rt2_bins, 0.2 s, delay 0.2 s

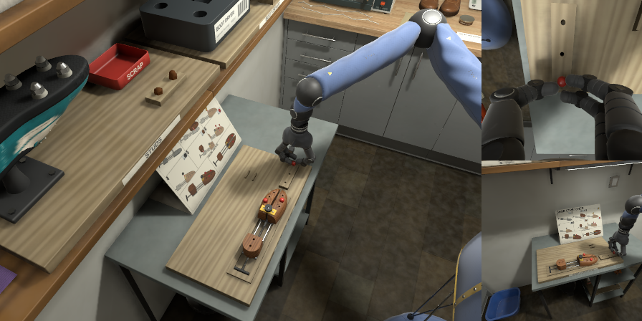R 775 -297 55, 1 0 -100, 100 -5 1, 5, tips 0 -16 159, 15 15 161, -15 8 158. Base. Camera 536 659 1150, 29 -60 -74, -91 -41 -3

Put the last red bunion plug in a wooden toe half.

0 131 155 137 127 129 130 255 128 128 128 128 128 128 128 128 128 128 128 128
